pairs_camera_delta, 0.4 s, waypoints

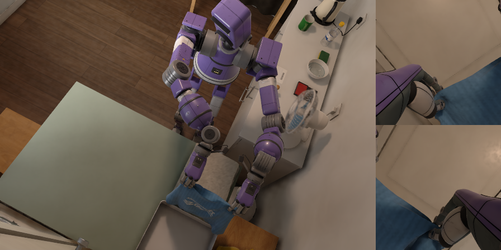R 5 239 1215, -34 71 62, -30 54 -79, 1, tips 19 33 124, 22 50 125, 4 47 126, -13 47 122. L 181 329 1210, -34 71 62, 31 -54 78, 0, tips 18 -44 122, 26 -59 126, 4 -60 127, -13 -52 122. Base. Camera 2426, 16 -39 -91

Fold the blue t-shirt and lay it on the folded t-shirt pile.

R: position x=-16 y=+32 z=-14 rotation rx=-8.1 ry=-3.8 rz=+0.2 grip=-1 thumb thumb_x=+0 thumb_y=+34 thumb_z=-15 index index_x=-3 index_y=-21 index_z=-11 middle middle_x=+2 middle_y=-11 middle_z=-6 ring ring_x=+0 ring_y=+0 ring_z=+0 | L: position x=-15 y=+31 z=-15 rotation rx=-8.3 ry=-3.8 rz=+0.2 grip=-1 thumb thumb_x=+2 thumb_y=-26 thumb_z=-14 index index_x=-6 index_y=+20 index_z=-9 middle middle_x=+0 middle_y=+12 middle_z=-6 ring ring_x=+0 ring_y=+0 ring_z=+0 | base forward=+0 left=+0 turn_left=+0.0
